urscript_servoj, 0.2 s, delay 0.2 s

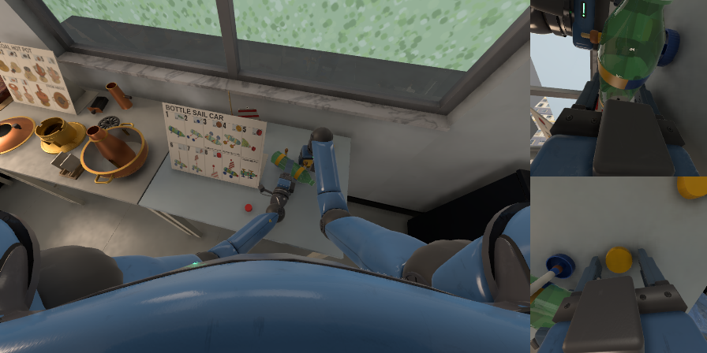R joints 0 20 78 0 -88 0, 598 -213 20, 17 0 -98, 0 -100 0, 68. L joints -46 5 67 -116 -31 30, 544 -114 60, 95 -31 -4, -4 3 -100, 61. Torso joints 655. Base. Camera 95 -1 803, 48 -1 -88, -2 -100 0
servoj([-0.0043, 0.3518, 1.3610, 0.0012, -1.5373, 0.0075]) # right
rq_move(72) # right
servoj([-0.8004, 0.0937, 1.1708, -2.0218, -0.5407, 0.5170]) # left
rq_move(89) # left
set_torso([0.655])
set_base([0.000, 0.000, 0.0000])

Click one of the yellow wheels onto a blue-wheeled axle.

servoj([-0.0040, 0.3523, 1.3441, 0.0013, -1.5199, 0.0073]) # right
rq_move(180) # right
servoj([-0.8004, 0.0937, 1.1706, -2.0226, -0.5408, 0.5179]) # left
rq_move(96) # left
